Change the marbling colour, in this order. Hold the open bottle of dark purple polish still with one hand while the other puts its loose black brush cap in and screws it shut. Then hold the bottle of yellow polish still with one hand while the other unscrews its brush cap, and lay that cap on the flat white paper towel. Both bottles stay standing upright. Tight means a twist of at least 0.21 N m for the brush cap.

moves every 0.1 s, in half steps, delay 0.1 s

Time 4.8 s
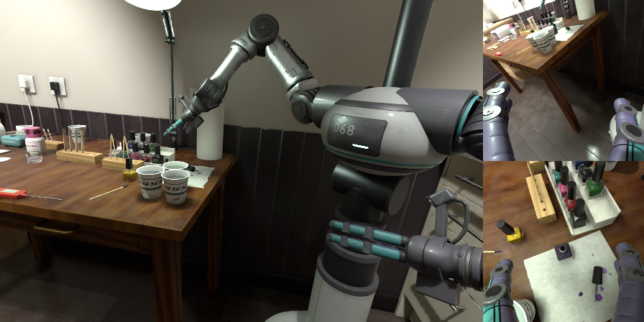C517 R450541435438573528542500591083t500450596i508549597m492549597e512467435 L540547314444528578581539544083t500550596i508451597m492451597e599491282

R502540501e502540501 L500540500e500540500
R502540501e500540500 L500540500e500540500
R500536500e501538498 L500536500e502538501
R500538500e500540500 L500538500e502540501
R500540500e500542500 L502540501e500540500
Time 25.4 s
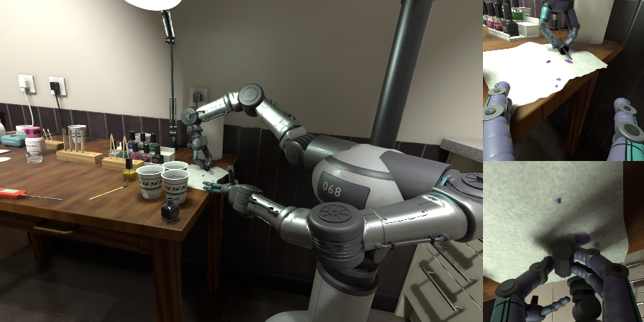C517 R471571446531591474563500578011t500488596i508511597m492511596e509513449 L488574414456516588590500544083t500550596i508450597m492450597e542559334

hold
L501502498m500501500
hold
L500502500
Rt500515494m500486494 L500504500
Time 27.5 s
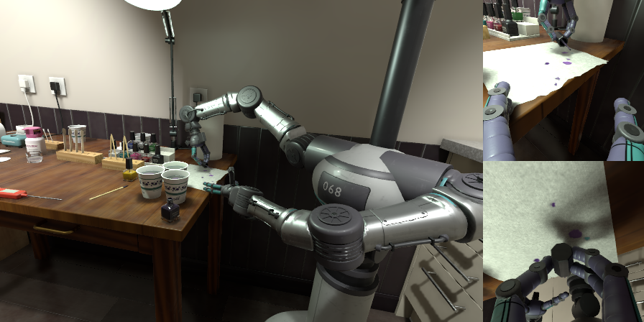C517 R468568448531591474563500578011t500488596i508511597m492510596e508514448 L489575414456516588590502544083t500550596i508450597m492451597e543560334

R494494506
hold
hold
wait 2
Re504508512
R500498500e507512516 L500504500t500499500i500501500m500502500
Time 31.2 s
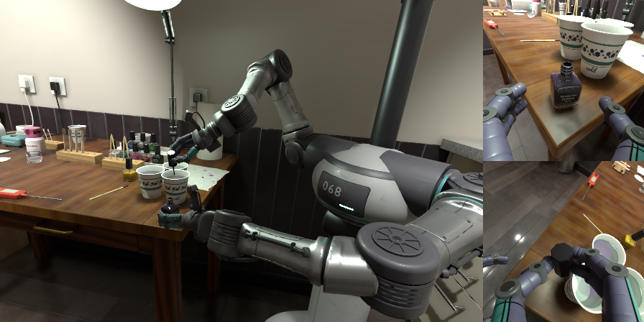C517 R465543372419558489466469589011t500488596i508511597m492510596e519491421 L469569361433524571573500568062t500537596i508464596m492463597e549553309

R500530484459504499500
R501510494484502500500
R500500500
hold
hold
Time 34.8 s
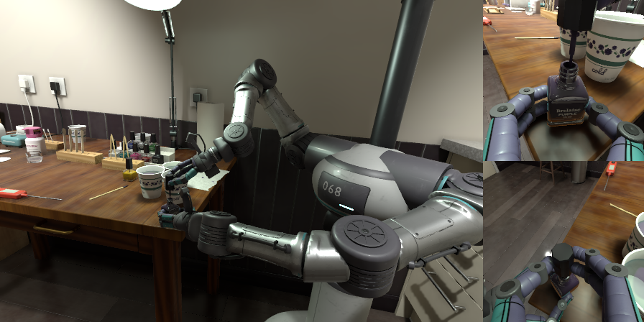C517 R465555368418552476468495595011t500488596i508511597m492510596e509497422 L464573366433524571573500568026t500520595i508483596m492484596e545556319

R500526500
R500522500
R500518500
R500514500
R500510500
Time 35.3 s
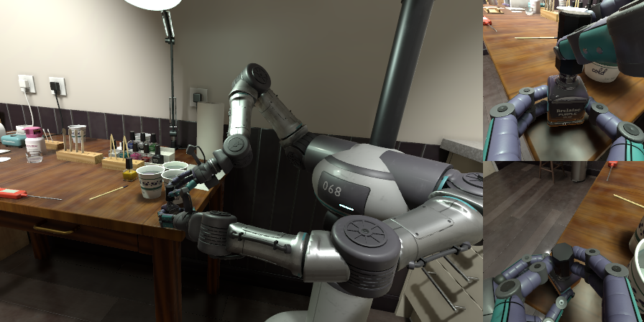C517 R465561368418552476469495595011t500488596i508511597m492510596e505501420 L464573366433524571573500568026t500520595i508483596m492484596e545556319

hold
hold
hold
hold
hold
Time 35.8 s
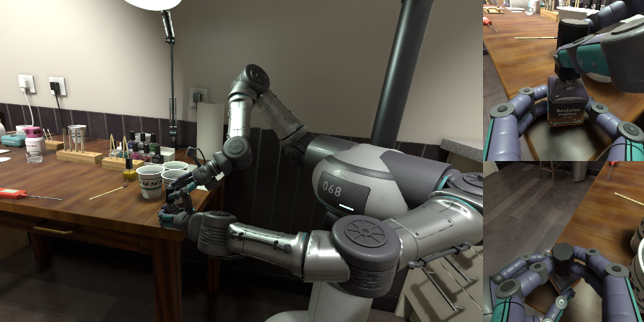C517 R464562368418552476469495595011t500488596i508511597m492510596e505501419 L464573366433524571573500568026t500520595i508483596m492484596e545556319

hold
hold
hold
hold
hold
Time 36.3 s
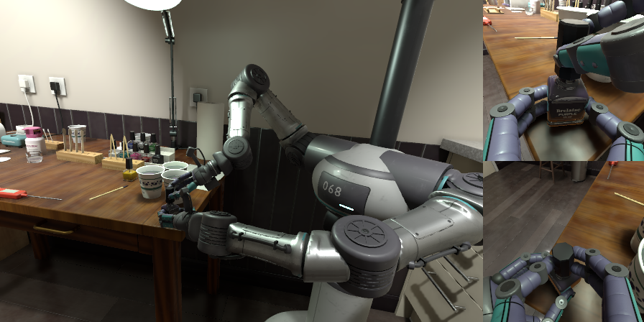C517 R464562368418552476469495595011t500488596i508511597m492510596e505501419 L464573366433524571573500568026t500520595i508483596m492484596e545556319

hold
hold
hold
hold
hold
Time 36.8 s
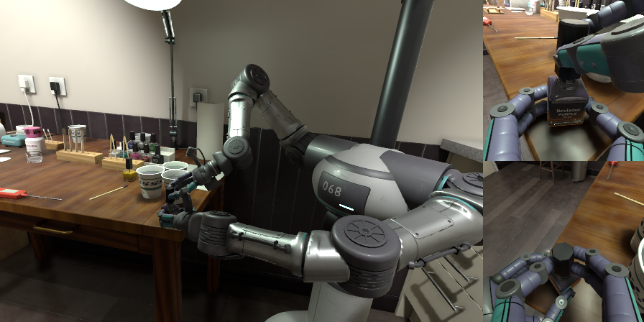C517 R464562368418552476469495595011t500488596i508511597m492510596e505501419 L464573366433524571573500568026t500520595i508483596m492484596e545556319

hold
hold
hold
hold
Ri500487495
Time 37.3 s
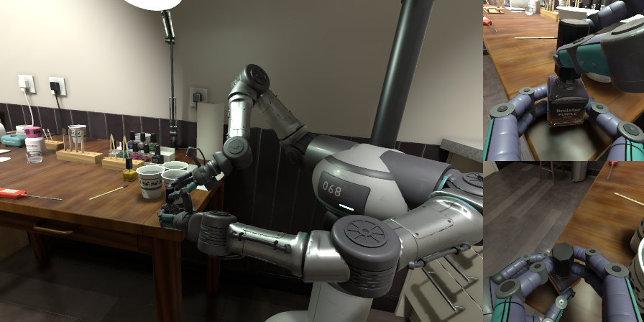C517 R464562368418552476469495595011t500488596i508511597m492510596e505501419 L464573366433524571573500568026t500520595i508483596m492484596e545556319

hold
Rt500509497i500493498m500492497
Rt500501500i500499500m500499500
Rt500499500i500501500m500501500
Lt500464476i500532481m500531481
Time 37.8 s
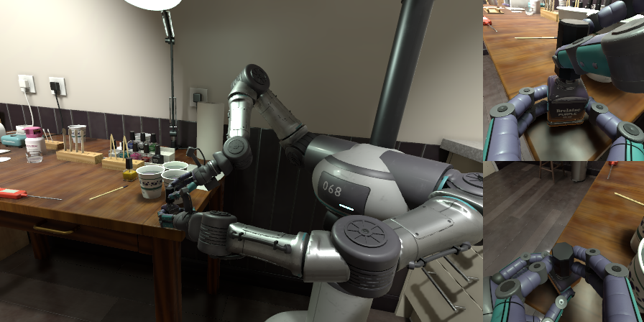C517 R465562368418552476469495595013t500487596i508512597m492511597e505501419 L464573366433524571573500568026t500520595i508483596m492484596e545556319

Rt500499500i500501500m500501500
Ri500501500
Rt500496500i500504500m500504500
Rt500492499i500507499m500507500
Rt500493499
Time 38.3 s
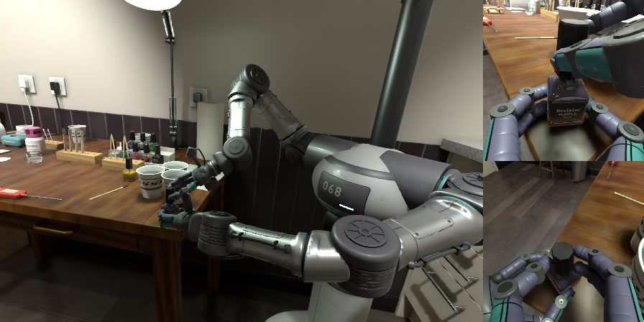C517 R465562368418552476469495595019t500484596i508515597m492514597e505501419 L464573366433524571573500568026t500520595i508483596m492484596e545556319

Rt500497500
Ri500502500
hold
hold
hold
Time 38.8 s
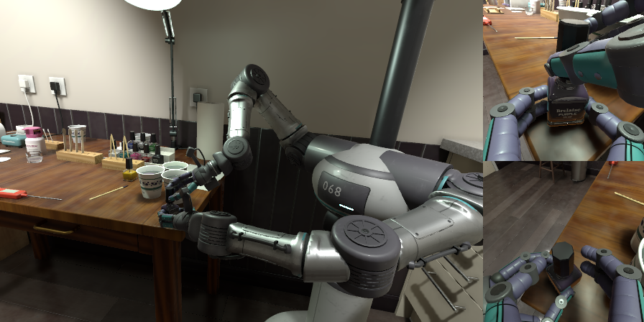C517 R465562368418552476469495595028t500480596i508520597m492519597e505501419 L464573366433524571573500568026t500520595i508483596m492484596e545556319

R498498499512494496500
R498498499535480488500
R497498501550468483500e533470485
R499498502554462481500
R498496499552458480500
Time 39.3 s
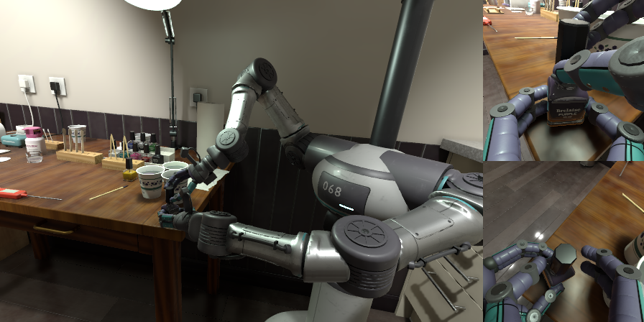C517 R464562369428566479452474584028t500480596i508520597m492519597e509497417 L464573366433524571573500568026t500520595i508483596m492484596e545556319

R497494498547456480500e521486480
R497496498544454477500
R498498499542450476500
R500498500541448475500
R500498500538446476500
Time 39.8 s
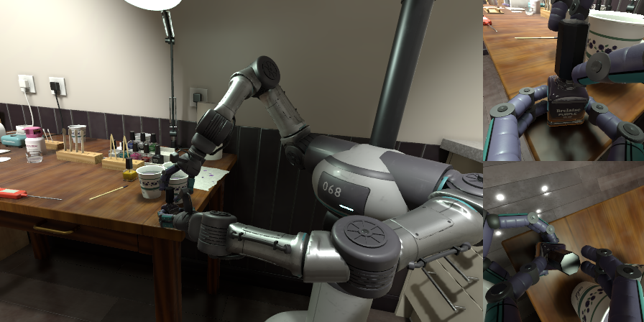C517 R464561368452586485417460540028t500480596i508520597m492519597e510496415 L464573366433524571573500568026t500520595i508483596m492484596e545556319

R498500499534444474500
R498500499531442472500
R498498499526442472500
R497498501522442471500
R496498500519442472500
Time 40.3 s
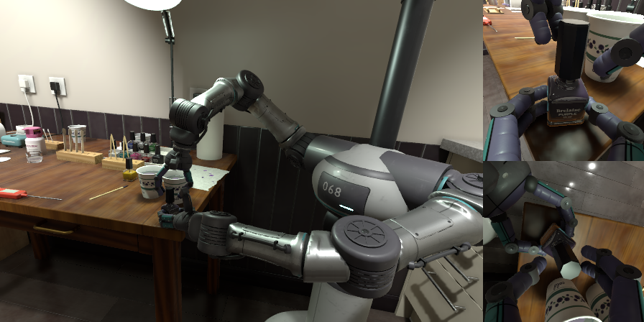C517 R464561368481598494404481482028t500480596i508520597m492519597e501505417 L464573366433524571573500568026t500520595i508483596m492484596e545556319

R495496497514446473500
R497496498508458479500
R498498499503478490500
hold
R500498500
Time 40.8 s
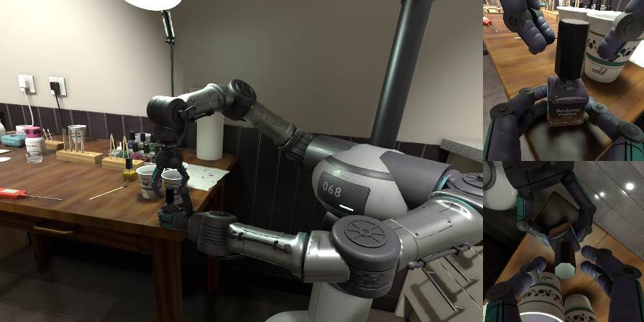C517 R463560368500600500415500448028t500480596i508520597m492519597e496512413 L464573366433524571573500568026t500520595i508483596m492484596e545556319

hold
hold
R500500500t500502500i500499500m500499500
Rt500505500i500495500m500495500
R498500499t500505500
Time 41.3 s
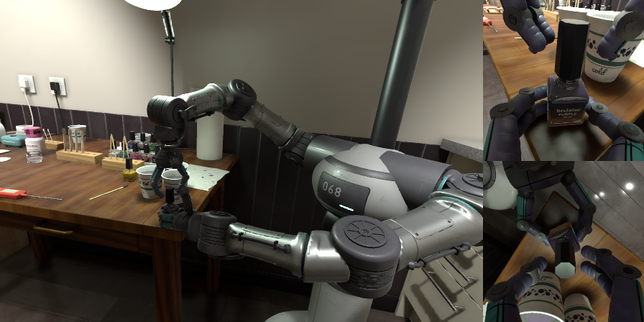C517 R463560368500600500415500448027t500481596i508520597m492519597e496512413 L464573366433524571573500568026t500520595i508483596m492484596e545556319

Rt500505500i500495500m500495500
Rt500505500i500495500m500495500
Rt500505500i500495500m500495500
Rt500505500i500495500m500495500
Rt500500499i500495500m500495500 Lt500464477i500532480
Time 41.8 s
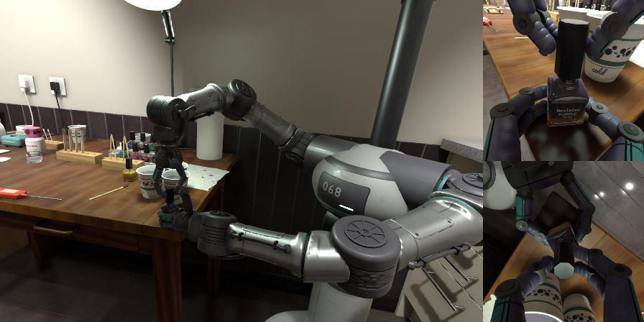C517 R463560368500600500415500448014t500487597i508513597m492512597e496512412 L464573366433524571573500568026t500520595i508483596m492484596e545556319

Rt500500499i500495500m500500499
Ri500495500
Rt500506499i500498499m500496499
Rt500513495i500493496m500490497
Rt500516493i500491495m500488496
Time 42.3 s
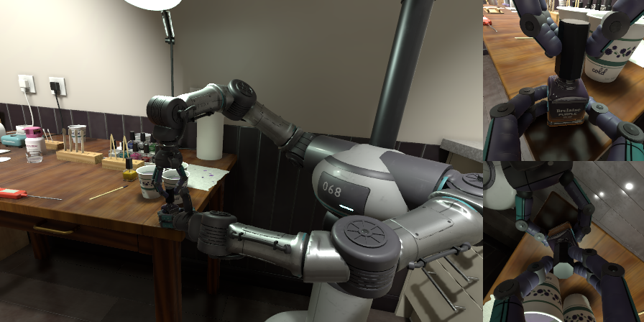C517 R463560368500600500415500448012t500487596i508510597m492512597e496512412 L464573366433524571573500568026t500520595i508484596m492484596e545556319

Ri500490496
R500500500500504500500t500514494
R500498500500522500500
R500498500500544500500
R500500500500570500500m500489496e508486491
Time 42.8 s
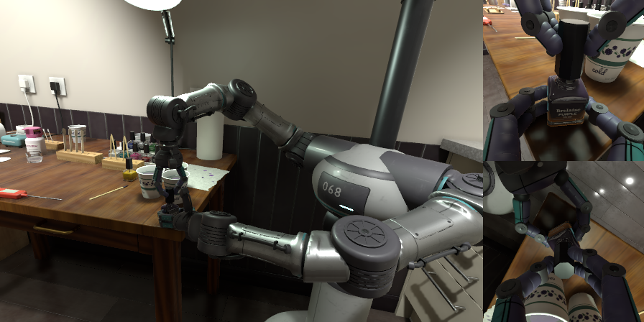C517 R463560368500600500409500458010t500488596i508509597m492510597e496511412 L464573366433524571573500568026t500520595i508483596m492484596e545556319

R500500500500590500500
R500500500500598500500
R501500503500602500500
R502500501500602500500
R500500500500600500500
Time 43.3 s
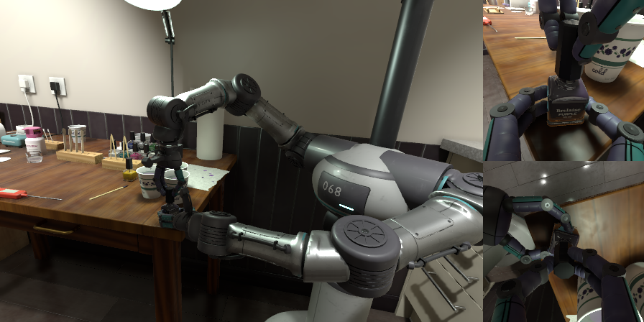C517 R463560368500600500409500542010t500489596i508509597m492510597e499508410 L464573366433524571573500568026t500520595i508484596m492484596e545556319

R500500500500600500500t500515493i500489495m500487495
R500500500500602500500t500514494i500490496m500488495e506496494
R500500500500602500500t500513494m500489495
R502500501500602500500e500500500
R502500501500602500500e497502505
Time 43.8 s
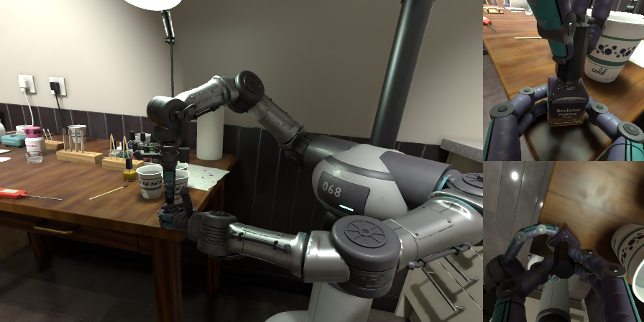C517 R463560368500600500492500600009t500488596i508509597m492510596e500506408 L464573366434524571573500568026t500521595i508484596m492484596e545556319

R500500500500600500500t500514493m500488495
R500500500500600500500t500516492i500489494m500487494e500500500
R500500500500602500500t500515493i500490495m500488495
R500500500500602500500t500513494i500491496m500489495e499502502
R501500498500602500500
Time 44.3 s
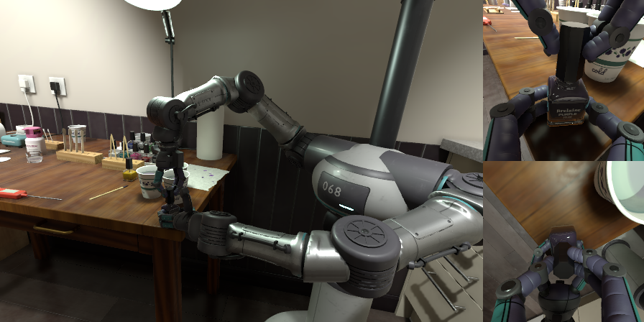C517 R463561368500600500570500571009t500488596i508509596m492510596e500506407 L464573366434524571573500568026t500520595i508484596m492484596e545556319

R502500501500602500500e500500500
R500500500500600500500e498502503
R500500500500600500500e498502503
R500500500500602500500
R500500500500602500500e500500500
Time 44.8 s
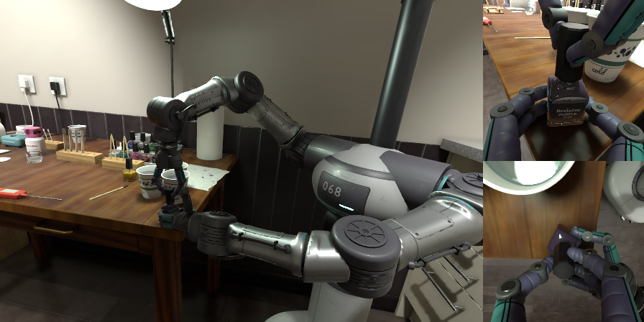C517 R463561368500600500597500475009t500488596i508509596m492510596e500506407 L464573366433524571573500568026t500520595i508484596m492484596e545556319

R500500500500602500500 Lt500464478m500532480
R500500500500602500500e499500502
R500500500500600500500e499502502
R500500500500600500500e499502502
R500500500500600500500e499502502
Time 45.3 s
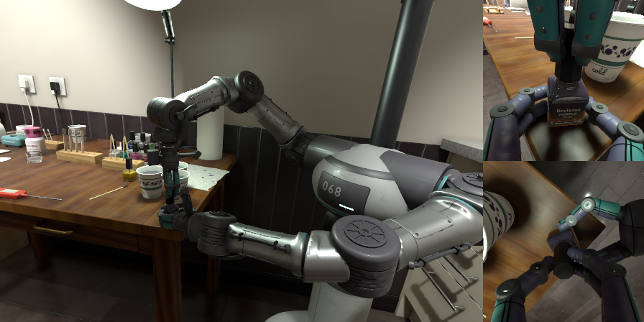C517 R463561368500600500544500410010t500488596i508509596m492510596e500506408 L464573366433524571573500568026t500520595i508484596m492484596e545556319

R500500500500586500500
R500500500500568500500
R500500500500540500500
R500500500500514500500
hold
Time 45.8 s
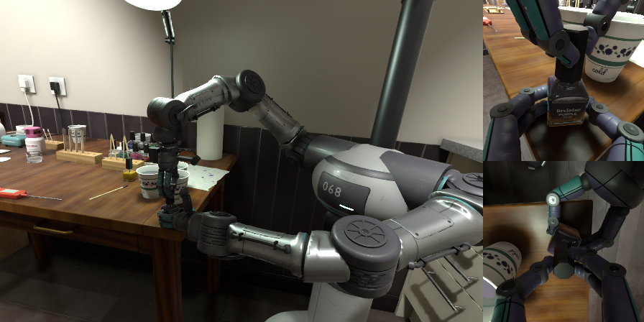C517 R463561368500600500485500401010t500488596i508509596m492510596e501506407 L464573366433524571573500568026t500521595i508484596m492484596e545556319

hold
Rt500508497i500495498m500493497
Rt500501500i500499500m500499500
Rt500499500i500501500m500501500
hold
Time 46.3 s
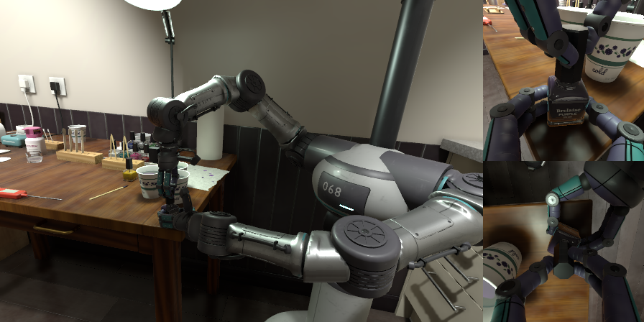C517 R463561368500600500485500401011t500487596i508509597m492511597e501506407 L464573366433524571573500568026t500521595i508484596m492484596e545556319

Rt500499500i500501500m500501500
Ri500501500m500501500
Rt500496500i500505500m500504500
Rt500493500i500509500m500507500
Rt500495500i500509500m500506500
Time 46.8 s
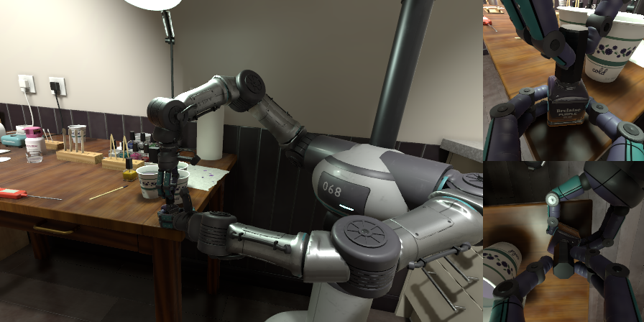C517 R463561368500600500485500401019t500483596i508514597m492515597e501506407 L464573366433524571573500568026t500521595i508484596m492484596e545556319

Rt500498500i500505500
Rm500501500
hold
hold
hold
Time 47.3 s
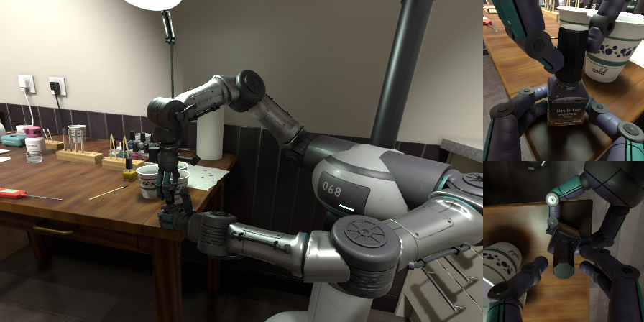C517 R463561368500600500485500401026t500481596i508519597m492518597e501506407 L464573366433524571573500568026t500521595i508484596m492484596e545556319

R500498500500490500500
R500498500500470500500
R500500500500446500500
R502500501500420500500
R500500500500402500500
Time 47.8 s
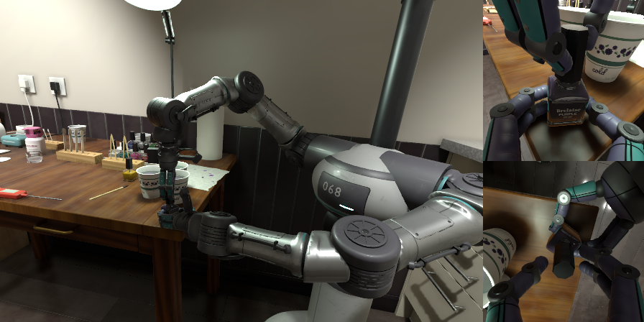C517 R463561368500600500516500401026t500481596i508519597m492518597e500506408 L464573366433524571573500568026t500521595i508484596m492484596e545556319

R500500500500396500500
R500500500500396500500
R500500500500398500500
R500500500500398500500
R500500500500396500500
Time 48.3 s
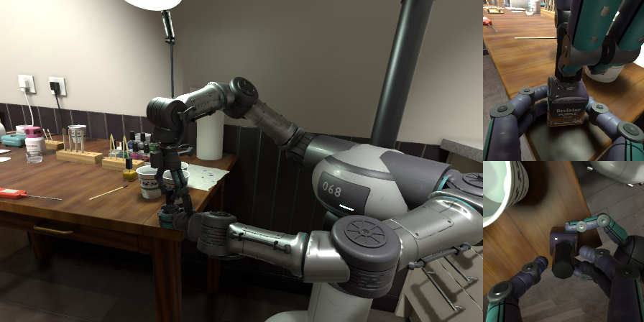C517 R463561368500600500590500457026t500481596i508519597m492518597e497510411 L464573366433524571573500568026t500521595i508484596m492484596e545556319

R500500500500396500500
R500500500500398500500
R500500500500398500500
R502498501500396500500
R500500500500396500500
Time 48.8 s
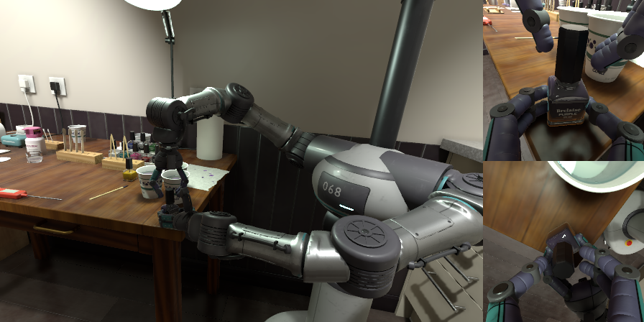C517 R463561368500600500586500551026t500481596i508519597m492518597e495514413 L464573366433524571573500568026t500521595i508484596m492484596e545556319

R500500500500396500500
R500500500500396500500
R500500500500396500500
R500500500500398500500
R500500500500398500500
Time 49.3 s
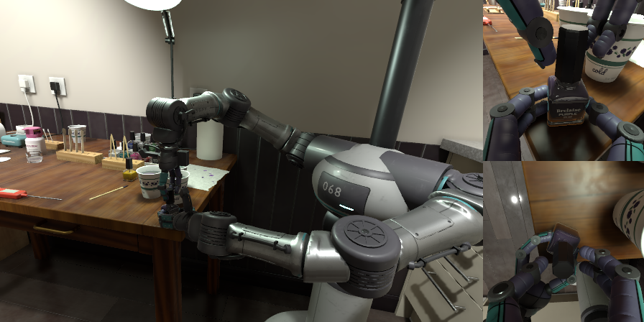C517 R463561368500600500506500600026t500481596i508519597m492518597e493517415 L464573366433524571573500568026t500521595i508484596m492484596e545556319

R500498500500396500500
R500500500500396500500
R500500500500396500500
R502500501500396500500
R500500500500396500500
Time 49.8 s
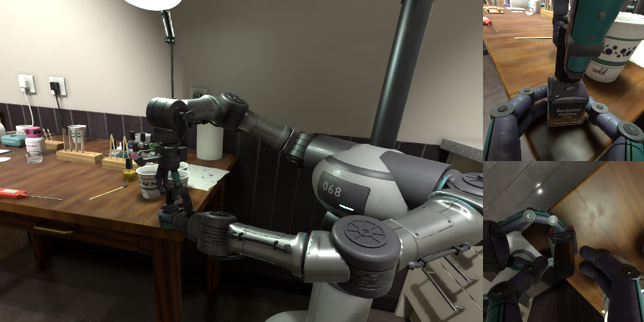C517 R463561368500600500420500561026t500481596i508519597m492518597e492520415 L464573366433524571573500568026t500521595i508484596m492484596e545556319

R500500500500396500500
R500500500501398498500
R500498500501398498500
R500498500500404500500
R500500500500420500500
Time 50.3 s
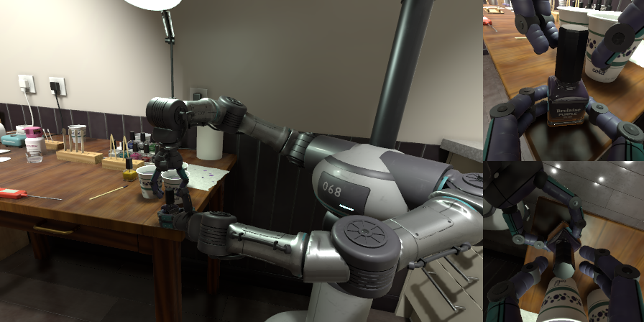C517 R463561368500600501405500469026t500481596i508519597m492518597e491522416 L464573366433524571573500568026t500521595i508484596m492484596e545556319

R500500500500444500500
R500500500500474500500
hold
hold
Rt500502500i500499500m500499500
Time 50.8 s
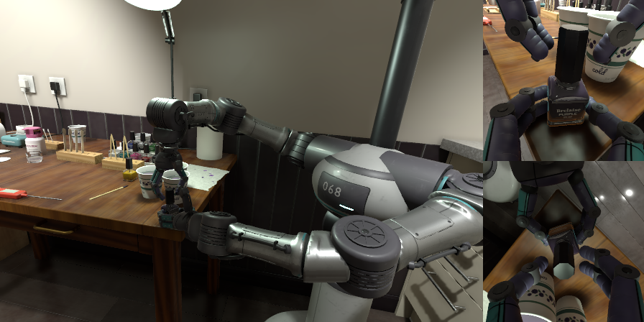C517 R463561368500600501421500439026t500481596i508519597m492518597e491523416 L464573366433524571573500568026t500521595i508484596m492484596e545556319

Rt500506500i500496500m500495500
Ri500495500
Rt500506500m500495500
Rt500506500i500495500m500495500
Rt500503499i500495500m500495500
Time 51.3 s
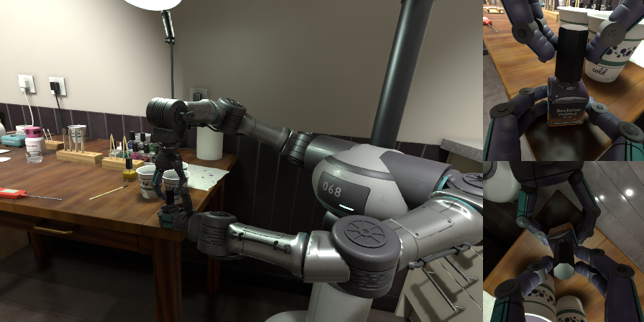C517 R463561368500600501420500439016t500487597i508514597m492513597e491523416 L464573366433524571573500569026t500521595i508484596m492484596e545556319

Rt500501499m500495500
Rt500500499i500495500m500500499
Ri500495500
Rt500515493i500491496m500489495
Rt500528482i500481489m500478489
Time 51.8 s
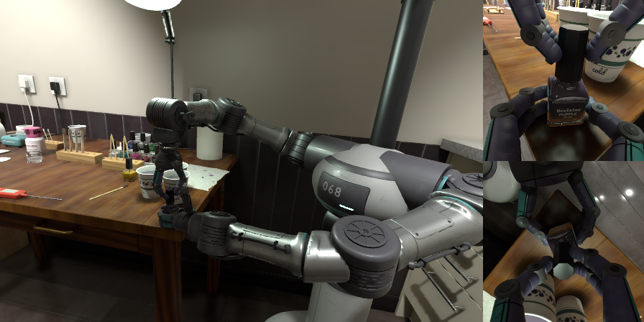C517 R463561368500600501420500439013t500486596i508510597m492512596e491523416 L464573366433524571573500569026t500521595i508484596m492484596e545556319

Rt500529480i500479487m500477488
Rt500527481
hold
R500498500500502500500t500526482
R500498500500520500500
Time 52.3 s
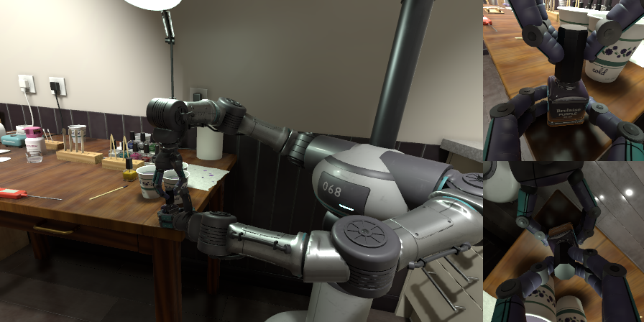C517 R463561368500600500420500440009t500489595i508509596m492510596e491523416 L464573366433524571573500569026t500521595i508484596m492484596e545556319

R500498500500544500500
R500498500500568500500
R500498500500588500500
R502498501500596500500
R502500501500598500500
